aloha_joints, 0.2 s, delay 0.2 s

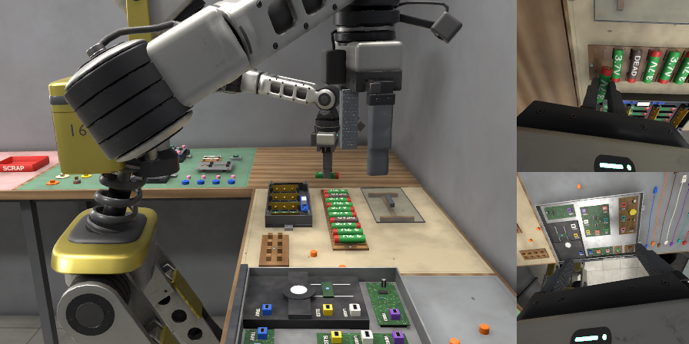R joints 141 81 -111 109 -72 115 -150, 330 -399 315, 0 0 -100, 0 -100 0, 110. L joints 83 65 -94 93 86 -79 10, 451 364 66, 0 0 -100, -32 -95 0, 17. Torso joints 375. Base. Camera 177 -937 449, 6 96 -27, 100 -7 -3
[1.442, 1.130, -1.642, 1.627, 1.500, -1.386, 0.181, 0.15, 2.468, 1.408, -1.945, 1.894, -1.261, 2.009, -2.613, 1.00, 0.375, 0.000, 0.000, 0.000]

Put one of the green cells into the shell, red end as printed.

[1.418, 1.307, -1.635, 1.919, 1.457, -1.391, -0.320, 0.00, 2.468, 1.409, -1.945, 1.895, -1.261, 2.009, -2.612, 1.00, 0.375, 0.000, 0.000, 0.000]
